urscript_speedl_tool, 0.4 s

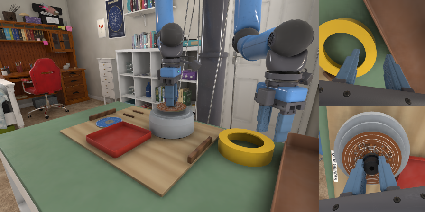R 39 173 594, 0 100 0, -35 0 -94, 26. L 282 203 394, 0 100 0, 19 0 -98, 46. Base. Camera 295, -1 31 95, 100 2 0

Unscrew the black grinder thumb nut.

speedl(in_tool([0.000, 0.001, 0.000, 0.00, 0.02, -2.07]), a=5) # right
rq_move(254) # right
speedl(in_tool([0.000, 0.000, 0.000, 0.00, 0.00, 0.00]), a=5) # left
rq_move(130) # left
set_base([0.000, 0.000, 0.000])
